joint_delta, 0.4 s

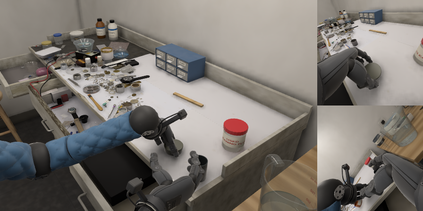R joints 43 1 -72 101 -40 -63 163, 531 160 115, 54 84 0, 84 -53 -13, 76, tips 17 0 123, 28 93 125, 6 93 125, -17 93 121. L joints 44 30 -31 102 6 -98 100, 634 292 20, 37 -21 -90, -41 -91 5, 37, tips 16 -10 124, 27 -82 125, 6 -44 75, -13 -41 66. Torso joints 280. Camera 207 -216 567, 51 68 -52, 80 -60 -1

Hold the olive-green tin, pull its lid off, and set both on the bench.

R500500500500500500500501t500501501i500500500m500499500r500500500 L503500502504502493498484t502482498i499520497m500500495r500500496
